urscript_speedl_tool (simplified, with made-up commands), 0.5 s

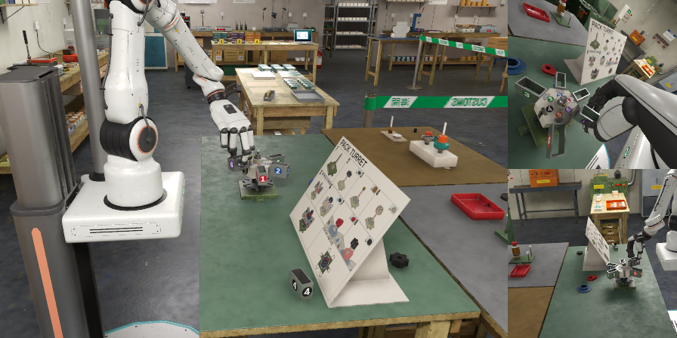R -46 483 1266, 2 100 -2, 61 -3 -79, 23, tips 21 45 176, 33 90 178, 9 90 178, -14 60 80, -31 59 72. Base. Camera 1489, 0 38 92, 100 -1 0

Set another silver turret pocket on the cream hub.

speedl(in_tool([0.002, -0.001, 0.022, 0.00, 0.00, 0.02]), a=5)
rq_move(240)
set_thumb([0.000, 0.000, 0.000])
set_index([0.000, 0.000, 0.000])
set_middle([0.000, 0.000, 0.000])
set_ring([0.000, 0.000, 0.000])
set_little([0.000, 0.000, 0.000])
set_base([0.000, 0.000, 0.000])
